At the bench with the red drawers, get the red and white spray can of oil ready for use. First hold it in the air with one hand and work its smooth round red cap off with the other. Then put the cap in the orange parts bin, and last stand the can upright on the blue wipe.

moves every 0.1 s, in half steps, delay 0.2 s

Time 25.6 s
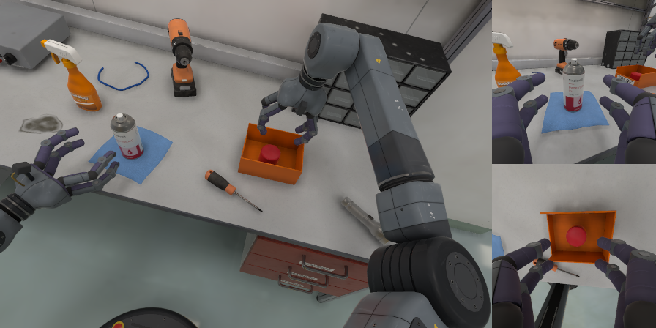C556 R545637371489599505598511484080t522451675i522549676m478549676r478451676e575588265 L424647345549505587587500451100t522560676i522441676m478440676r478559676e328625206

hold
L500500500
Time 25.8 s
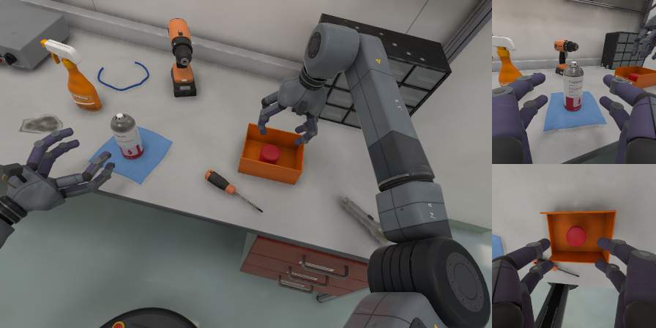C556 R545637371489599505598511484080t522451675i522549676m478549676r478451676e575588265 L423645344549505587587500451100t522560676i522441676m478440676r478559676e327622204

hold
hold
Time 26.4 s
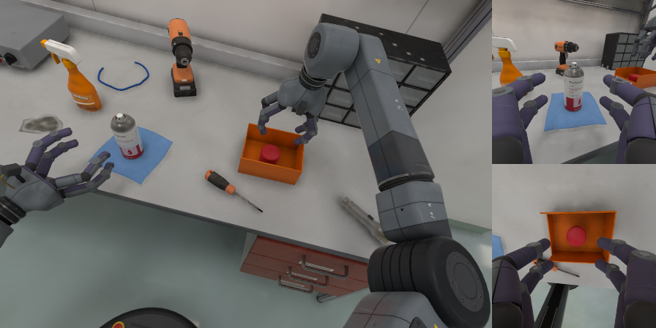C556 R545637371489599505598511484080t522451675i522549676m478549676r478451676e575588265 L423645344549504587587500451100t522560676i522441676m478440676r478559676e326622204

hold
hold
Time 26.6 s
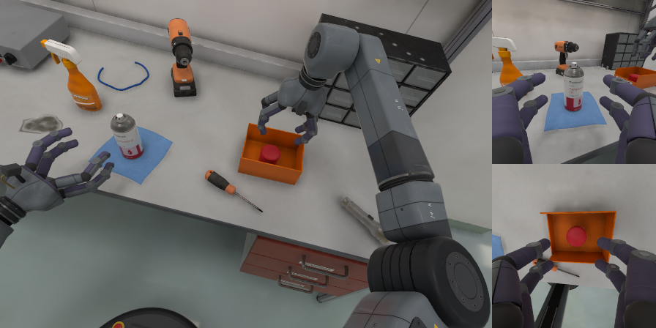C556 R545637371489599505598511484080t522451675i522549676m478549676r478451676e575588265 L423645344549504587587500451100t522560676i522441676m478440676r478559676e326622204

hold
hold
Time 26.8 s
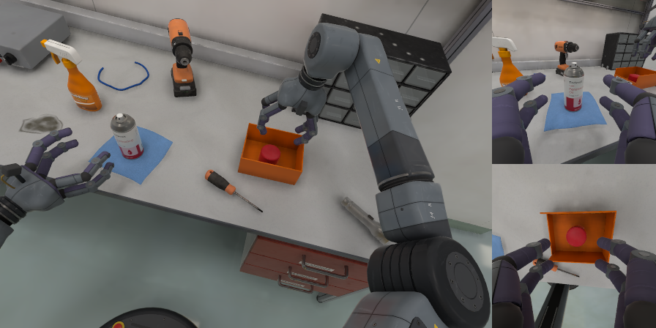C556 R545637371489599505598511484080t522451675i522549676m478549676r478451676e575588265 L423645344549504587587500451100t522560676i522441676m478440676r478559676e326622204

done
